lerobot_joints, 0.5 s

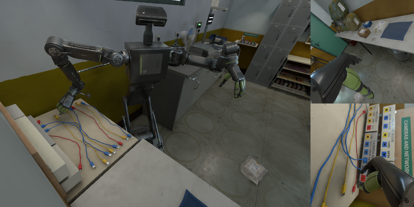R joints 11 106 -119 118 -51 -76 125, 27 -618 82, -9 -69 -72, 99 -13 1, 12, tips 15 27 124, 16 66 125, 6 43 72, -10 40 66, -21 40 59. L joints 75 58 -41 106 67 -98 35, 498 313 391, 0 0 -100, -100 0 0, 96, tips 15 12 123, 21 -106 124, 4 -106 125, -13 -107 122, -28 -104 102. Torso joints 453. Base. Camera 948 -364 763, -72 36 -59, 39 92 9
{"right_j1.pos": 11.0, "right_j2.pos": 106.3, "right_j3.pos": -119.1, "right_j4.pos": 117.9, "right_j5.pos": -50.9, "right_j6.pos": -75.7, "right_j7.pos": 125.1, "right_grip.pos": 13, "right_thumb_x.pos": 15.0, "right_thumb_y.pos": 27.3, "right_thumb_z.pos": 124.3, "right_index_x.pos": 15.6, "right_index_y.pos": 66.2, "right_index_z.pos": 124.9, "right_middle_x.pos": 6.3, "right_middle_y.pos": 42.8, "right_middle_z.pos": 72.3, "right_ring_x.pos": -10.3, "right_ring_y.pos": 40.4, "right_ring_z.pos": 66.3, "right_little_x.pos": -21.4, "right_little_y.pos": 39.6, "right_little_z.pos": 59.1, "left_j1.pos": 75.4, "left_j2.pos": 58.5, "left_j3.pos": -41.4, "left_j4.pos": 106.4, "left_j5.pos": 67.2, "left_j6.pos": -97.9, "left_j7.pos": 35.4, "left_grip.pos": 100, "left_thumb_x.pos": 15.0, "left_thumb_y.pos": 12.0, "left_thumb_z.pos": 123.1, "left_index_x.pos": 21.1, "left_index_y.pos": -105.6, "left_index_z.pos": 124.2, "left_middle_x.pos": 4.0, "left_middle_y.pos": -106.2, "left_middle_z.pos": 125.3, "left_ring_x.pos": -12.6, "left_ring_y.pos": -106.9, "left_ring_z.pos": 121.5, "left_little_x.pos": -28.2, "left_little_y.pos": -104.4, "left_little_z.pos": 102.2, "t1.pos": 452.8, "forward.pos": 0.0, "left.pos": 0.0, "turn_left.pos": 0.0}

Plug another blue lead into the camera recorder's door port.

{"right_j1.pos": 13.2, "right_j2.pos": 104.7, "right_j3.pos": -121.9, "right_j4.pos": 124.6, "right_j5.pos": -32.4, "right_j6.pos": -81.0, "right_j7.pos": 128.7, "right_grip.pos": 12, "right_thumb_x.pos": 15.5, "right_thumb_y.pos": 28.2, "right_thumb_z.pos": 123.6, "right_index_x.pos": 15.5, "right_index_y.pos": 65.4, "right_index_z.pos": 124.8, "right_middle_x.pos": 6.3, "right_middle_y.pos": 43.3, "right_middle_z.pos": 74.0, "right_ring_x.pos": -10.3, "right_ring_y.pos": 39.9, "right_ring_z.pos": 66.3, "right_little_x.pos": -21.3, "right_little_y.pos": 39.6, "right_little_z.pos": 58.4, "left_j1.pos": 75.4, "left_j2.pos": 58.5, "left_j3.pos": -41.4, "left_j4.pos": 106.4, "left_j5.pos": 67.2, "left_j6.pos": -97.9, "left_j7.pos": 35.4, "left_grip.pos": 100, "left_thumb_x.pos": 15.0, "left_thumb_y.pos": 12.0, "left_thumb_z.pos": 123.1, "left_index_x.pos": 21.1, "left_index_y.pos": -105.6, "left_index_z.pos": 124.2, "left_middle_x.pos": 4.0, "left_middle_y.pos": -106.2, "left_middle_z.pos": 125.3, "left_ring_x.pos": -12.6, "left_ring_y.pos": -106.9, "left_ring_z.pos": 121.5, "left_little_x.pos": -28.2, "left_little_y.pos": -104.3, "left_little_z.pos": 102.2, "t1.pos": 452.8, "forward.pos": -0.1, "left.pos": -0.1, "turn_left.pos": 0.0}
